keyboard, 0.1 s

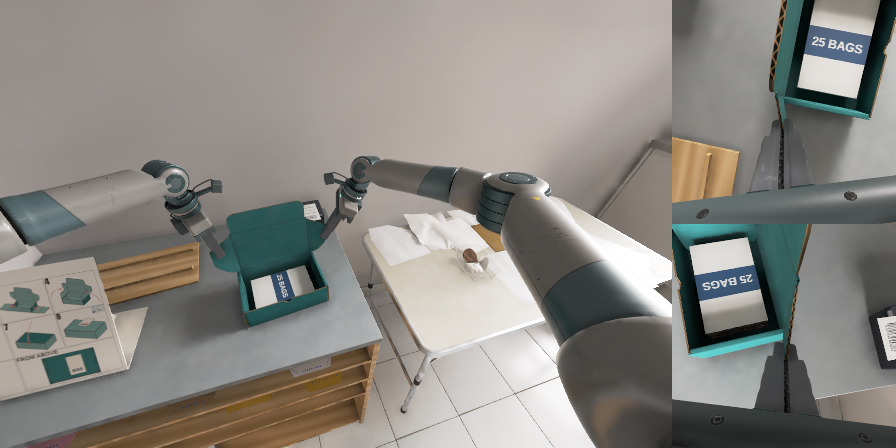R -34 558 645, -46 89 2, 0 -2 100, 2. L -330 532 533, 12 98 14, 66 2 -75, 2. Base. Camera 718, 0 63 78, 100 0 0

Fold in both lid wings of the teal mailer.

R> a1 s4 i1 e4 x2 L> d3 s2 i1 q4 x2
